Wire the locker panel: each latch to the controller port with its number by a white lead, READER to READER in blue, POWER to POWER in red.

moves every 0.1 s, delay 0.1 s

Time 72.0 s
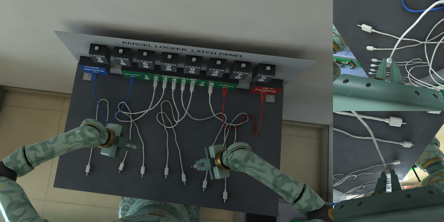C578 R526778262447585498503499400013e611723218 L470778278552585495509501600013e376725249

R489494545501539500500 L516494533501465499500
R492494545501539499500 L512494534501466500500
R496494545502539499500 L510495534501466500500
R500495544502539499500 L508495534501465500500
R503495542501539500500 L506496532501465500500
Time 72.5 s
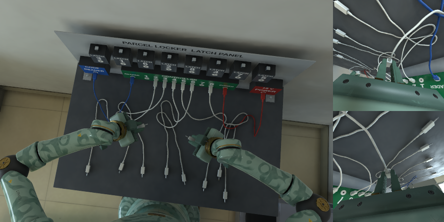C578 R523775289461585536431499428013e604726226 L477775298543585530442501581013e385728254

R505495540501539500500 L504496531501465500500
R508497538501539499500 L503497531501465501500
R509498537501538499500 L502498531501465501500
R510499537501537499500 L502500533501467500500
R511501538501535499500 L503502535501470500500
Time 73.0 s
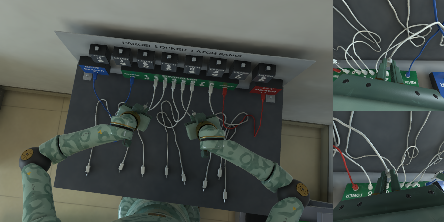C578 R526774307490585551401499483013e591731237 L479775313520585549407501536013e401733260

R509502538501526498500 L503504535500478501500
R507504535501517498500 L503504532500486501500
R505503526501509499500 L502503523
R503501516 L501502514501498500500
R502501507 L500501506
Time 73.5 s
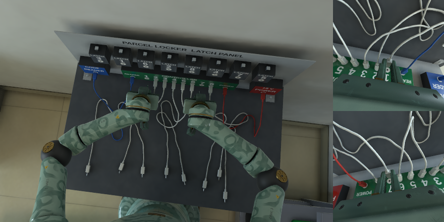C578 R530775323506585552401500512013e579731244 L481777328507585552401500513013e413733265

R501501502 L500500502
hold
hold
hold
R503500503 L498500503
R506500506 L497499507
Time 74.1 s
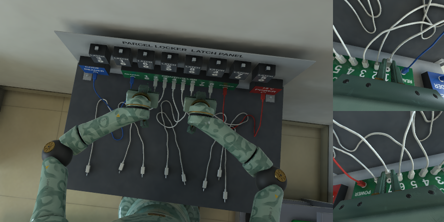C578 R530776324507585553401500512013e579731245 L481777329507585553401500513013e414733265

R505500507 L498499509
R503500506 L500500508
R501499506501501500500 L500499507
R501499506 L500499507
R501499507 L501499507
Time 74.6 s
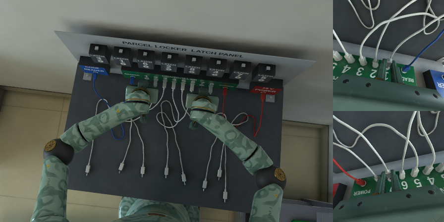C578 R532776328507584553401500513013e578730245 L480777334507585552401500513013e415732266

R501500507 L501499507501500500500
R501501507 L501500506
hold
hold
hold
R501501506501500500500 L501500507
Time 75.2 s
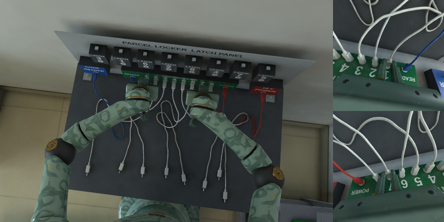C578 R532776330507584553401500513013e577730246 L480777335507585553401500513013e417732266

R502501510 L501501511502500500500
R502502512503500500500 L501502511504500499500
R502502512505500499500 L501502510504500499500
R502502510502500499500 L501502510501500500500
R501501509498500501500 L501501510498500500500
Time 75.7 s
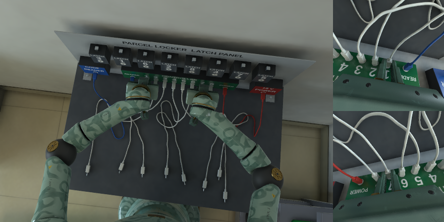C578 R532776331508583555401501513013e576730247 L481777337507584554401500513013e418731267

R501501508498500501500
hold
hold
R501501504 L500501504
R500500500501500500512 L500500500501500500512
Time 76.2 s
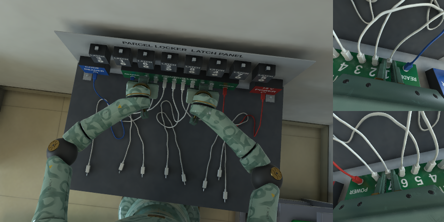C578 R532776331507585552401500513013e576729247 L481777337507585552401500513013e418731267

L500500499501500500500
R500500498
hold
R499498498 L499498497
R499495493 L499494491e492498500
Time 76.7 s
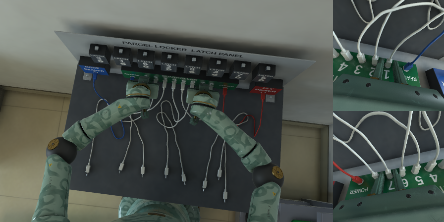C578 R532776331507584553401500513025e576730247 L481777337507585553401500513025e417731267

R497490484500498500500e512497496 L499489483500503500500
R494485470500490500500 L502485469500511500500
R490483461500482500500 L505484457500520500500
R486490460499473500500 L512490455500530500500
R482497465499466500500 L518497457499537501500
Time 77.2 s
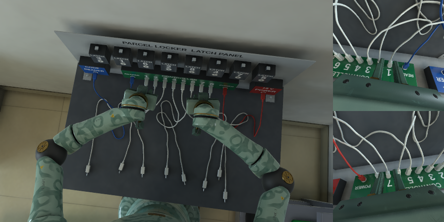C578 R529769317497584554400500494025e588729240 L482770322518584550406500534025e405731264

R481502468499463500500 L522502459499539501500
R482503469499463500500 L522502459499539500500
R483503469499463500500 L520502457499540500500
R485504467499463500500 L517503456500540500500
R488504465499463500500 L513504455500539500500
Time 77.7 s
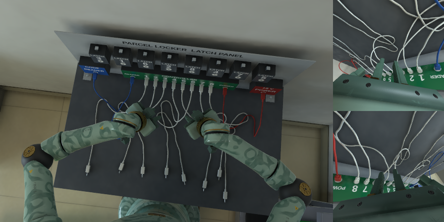C578 R519770300464585539426500432025e597727234 L492771299546585526452499588025e398731261

R492505464499463501500 L508505455499539500500
R496506463499463501500 L503506455499540500500
R500507462500463500500 L499506456499540500500
R505507462500463500500 L493507458499540500500
R509508463499463500500 L487508460499540500500
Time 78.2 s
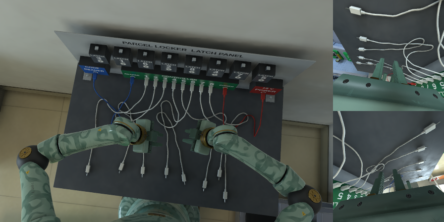C578 R517774281448585508486501401025e602726229 L494774275551585488523500597025e396730260

R514509464499462500500 L481508463499540500500
R518510465499463500500 L477509467500540500500
R523511468499463500500 L472511472500540500500
R527512471499463500500 L468512478499540501500
R531512475499463500500 L465512484499540501500
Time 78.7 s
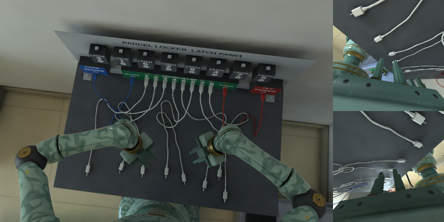C578 R528780261457585470558501419025e604725227 L479780256527585454587499550025e395729261

R534513479499463500500 L464513489500539501500
R536514484499464500500 L463514496500538501500
R537514488500466499500 L463514502500537501500
R532512493500471499500 L469512506499532500500
R526510497499477499500 L475510507500525500500
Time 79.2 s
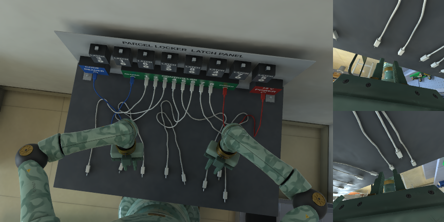C578 R546787253483585450595501468025e604725228 L461787255492585448599499485025e397728262

R518506499500484500500 L483507506500517501500
R511503500500490500500 L490504504500510501500
R506502500 L496501502
R502501500500499499500 L498500501501502500500
hold
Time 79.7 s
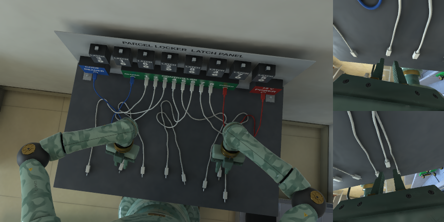C578 R551789253491585447599500484025e603725229 L455789257483585450595500468025e397728262

L500500499500500500500
hold
hold
R499504498501500500500 L500505499
R499509495502501500500 L499511498501500500500
R499513494502501500500 L498516497
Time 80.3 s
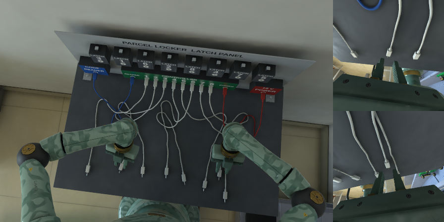C578 R551791252492585449599500484025e603726227 L455792256483585451594500467025e397729261

R499516496 L498518497501500500500e500514491
R499515498 L499517498
R500512499 L499514500
R500507499 L500508500
R500503499 L500503500
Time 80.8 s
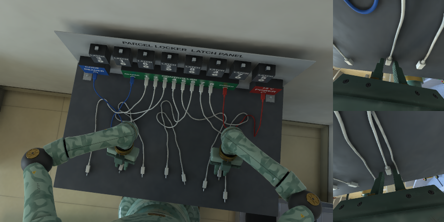C578 R551798251491586449599500483025e602730226 L455800256483586451594500467025e398735258

hold
hold
R500500500501501500475 L500500500500499500475
hold
R500499500500500500500
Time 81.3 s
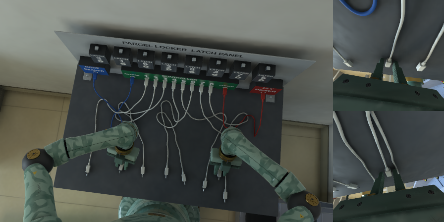C578 R551798251491586450598500482013e602730225 L455800256483586451595500468013e398735258

hold
hold
hold
R498491500500501500500 L501491499501499500500
R496481500500503500500 L503480498501496500500
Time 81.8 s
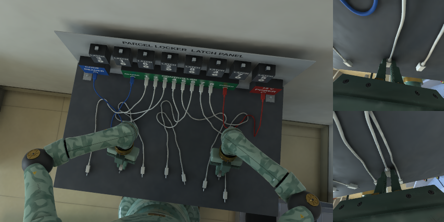C578 R550796251490586450598500482013e602730226 L455797256484586452595500469013e398734258

R488470501500511500500 L511468495500488500500
R479462502500519500500 L519459493499478500500
R471461506500525500500 L525458495499470499500
R465464509499530500500 L529462498499465499500
R464469514499533501500 L530467503499463499500
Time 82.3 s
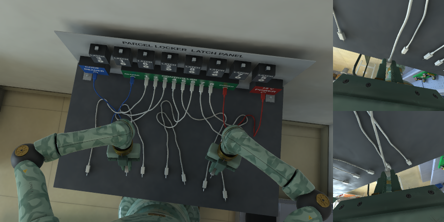C578 R538778253474586457585500447013e606722228 L465779254506586449599500512013e393725262

R465472518500534501500 L530471508500463499500
R468475521500534501500 L527474513500463500500
R470476524500534501500 L524475517500463499500
R473478526501534500500 L520477522500463499500
R476479529501534500500 L516479526500463499500
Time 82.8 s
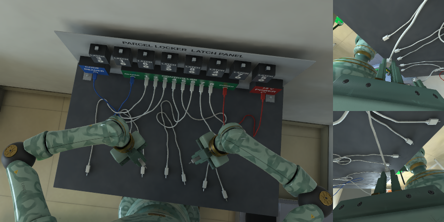C578 R521764266453586481536500407013e605718231 L480765262538586465568500574013e389720262

R480481530501534501500 L512480530500463499500
R483481532501534501500 L507480533500463499500e492494497
R486481533500535500500 L501481536500462499500
R489482532500534500500 L495483536500463500500
R492483532501535500500 L489482538500463500500
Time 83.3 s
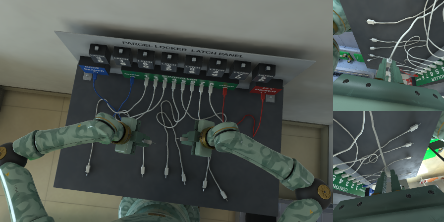C578 R512753285451586517467500406013e601714237 L482753282552585501497500600013e385715261

R496484532501535500500 L484483538501463499500
R498484531501535500500e488493514 L478484538501463499500
R500484529501535501500 L473484538500463500500
R502484527501535500500 L467485538500463500500
R504486526501534500500 L463487537501463500500
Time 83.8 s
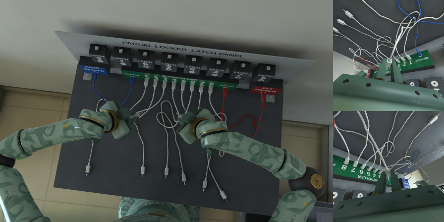C578 R512746300469585542420500440013e594708245 L470746302541585532439500579013e379708259

R506487525501534500500 L460488535501464500500
R507488525501535500500 L457490534500465500500
R507490527501534500500 L457492536500467500500
R507493529500531500500 L460495537500469500500
R507499530500523500500 L470500536500477500500
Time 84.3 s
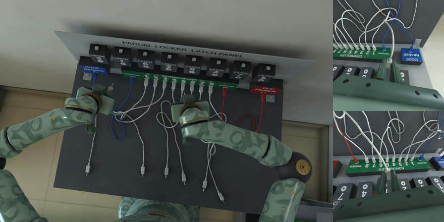C578 R515740314500585552400500498013e582700255 L448741322514585550404500527013e377703259

R506502530501515500500 L482503533501485500500
R504504523501507500500 L493503524501492500500
R502503514 L499503514
R501502505500500501500 L501501506
L501500502
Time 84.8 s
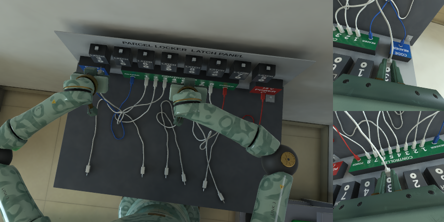C578 R517742325507585552401500512013e575700258 L443743334507585553401500512013e381704262

R500500500
hold
hold
R500499499
hold
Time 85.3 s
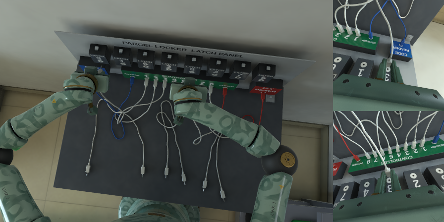C578 R517742325506585552401500512013e575701258 L443743334507585553401500513013e381704262

hold
R503498503 L498500503
R506497506 L496501507
R506498507 L497501508
R503499506 L499500507
